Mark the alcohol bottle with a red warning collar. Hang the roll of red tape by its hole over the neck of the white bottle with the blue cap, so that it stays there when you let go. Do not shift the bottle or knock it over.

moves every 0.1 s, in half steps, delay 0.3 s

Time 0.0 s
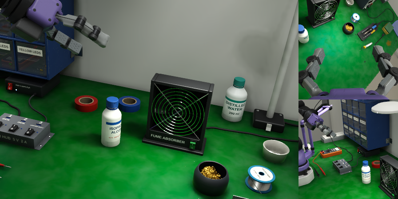C528 R480552389578557525555457428082

hold
R497506517501492504500
R492516544501482508500
R487524565502474512500
R483530576501470516500
R482536584501468518500
R481544589499468518500
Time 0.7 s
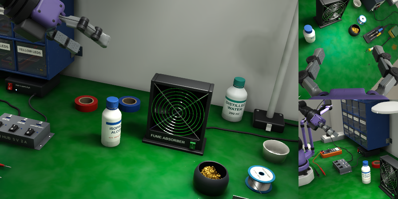C528 R479555395573560532563460433082

R479550589499468518500
R477554589497470519500
R477556587495472519500
R479560587495476519500
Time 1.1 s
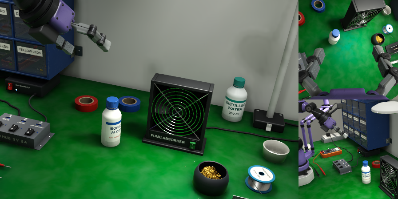C528 R475563414555569547581469450082

R480564583493480519500
R480568581493482519500
R483570578493484517500
R485572574491488516500
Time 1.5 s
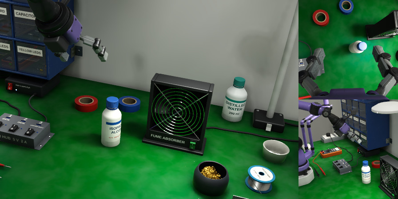C528 R470576433535578552593480468082

R488576569491490516500
R489580567491492516500
R492576558490496514500
R496568547494498511500
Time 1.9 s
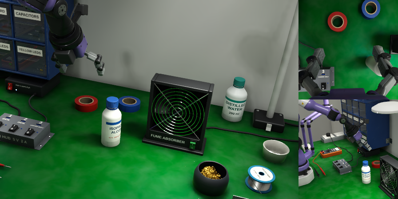C528 R467592450518585549597491479082

R500558536497498507500
R503546526499498504500
R502528514
R501510506500500500500
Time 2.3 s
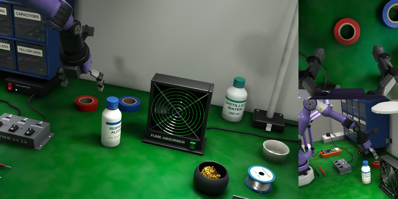C528 R465608462508590543599499483082

hold
R502500500
hold
R501510504
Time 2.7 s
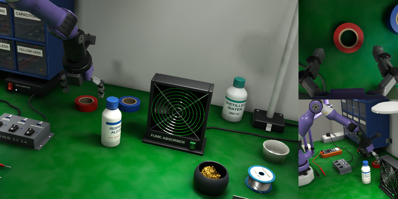C528 R466613465507590543599500484082

R502524510
R502530514
R502528514502500500472
R502524512
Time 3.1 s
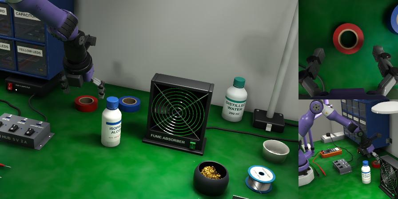C528 R466615465507590543599500484082

R502520510
R501514506
hold
hold
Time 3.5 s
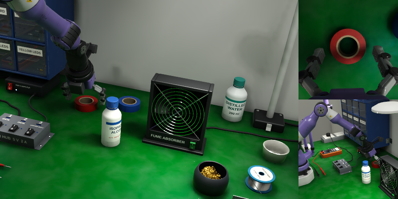C528 R466621468507590543599500484082

R500500500500500500488
hold
hold
hold
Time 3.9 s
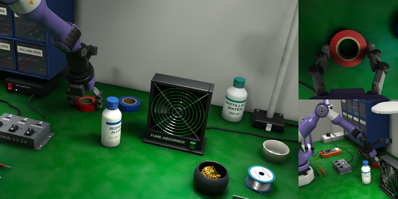C528 R466622468507590543599500484061

R502478498
R505452491500502500500
R509430480498506500500
R515418469498508500500
R524416453500512500500
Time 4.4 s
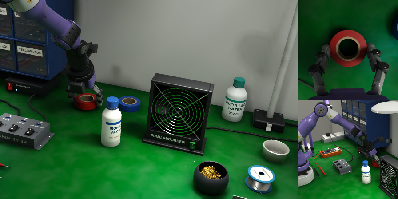C528 R467618468507590544599500484061

R530422440500514500500
R536434429498518500500
R539446422498522500500
R542456417500526500500
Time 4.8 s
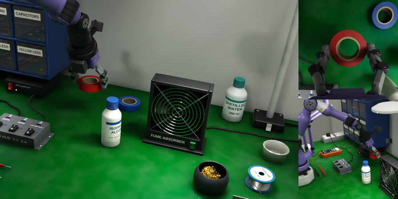C528 R471601460510590543597500476061

R544468415498526500500
R539482422498524500500
R531492436498522500500
R526500451498518498500
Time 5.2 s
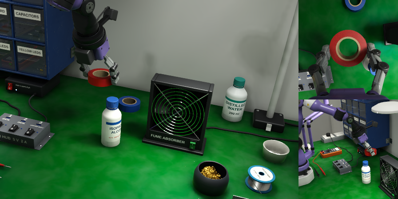C528 R479590443517590541592500460061

R520504462498514498500
R510502478
R503500493500502500500
hold
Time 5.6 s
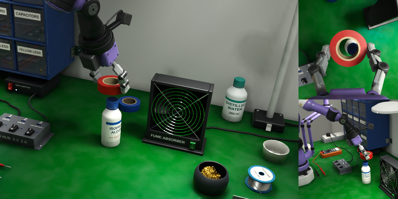C528 R486588430523590537585500447061

hold
R500510500
R498522498
R498528498
R500528498
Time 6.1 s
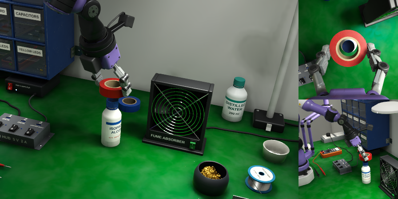C528 R486588428524590537584500446061

R500526500
R500526500
R500522500
R500518500
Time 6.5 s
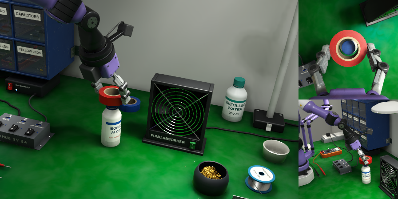C528 R486594428524590537584500446061

R500514500
R500510500
R498506498
hold
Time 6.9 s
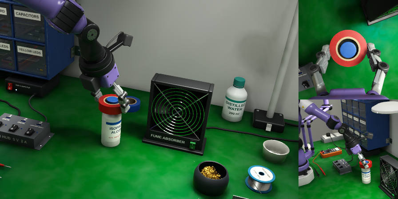C528 R486599428524590537584500446061

hold
hold
R502500502502500502521
hold
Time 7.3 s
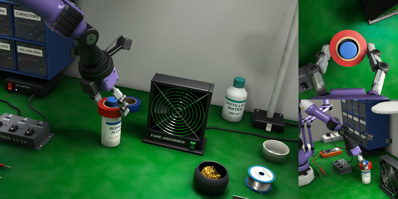C528 R486600428524590537584500446061

R500500500500500500500
hold
hold
hold
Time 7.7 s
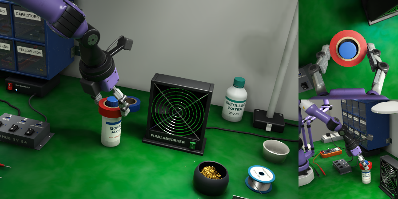C528 R486600428523590537584501446061

hold
hold
R497490496
R494472491
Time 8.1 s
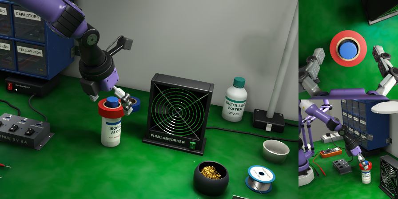C528 R486600428524590537584500446082

R489452482
R485432474
R483428471
R481434471
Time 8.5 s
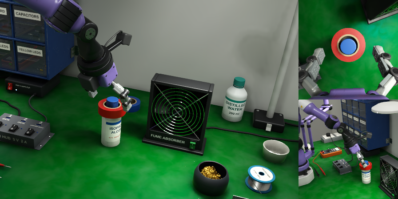C528 R485596426524590537584500446082

R481446473
R486458476
R489474484
R495490493
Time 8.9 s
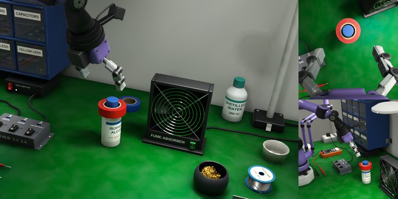C528 R481581420524590537584500446082

hold
hold
hold
hold
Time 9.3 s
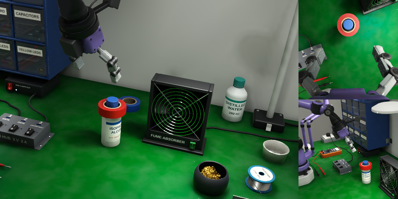C528 R479576417524590537584500446082

hold
hold
hold
hold
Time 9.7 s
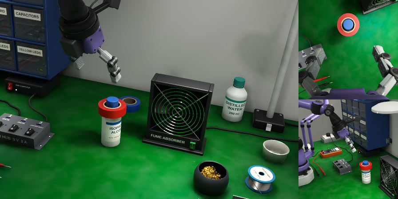C528 R479576417524590537584500446082

hold
hold
hold
hold
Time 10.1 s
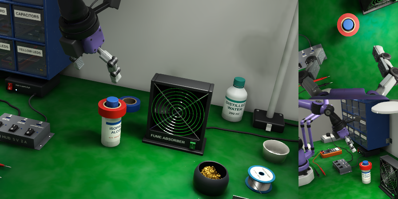C528 R479576417524590537584500446082

done
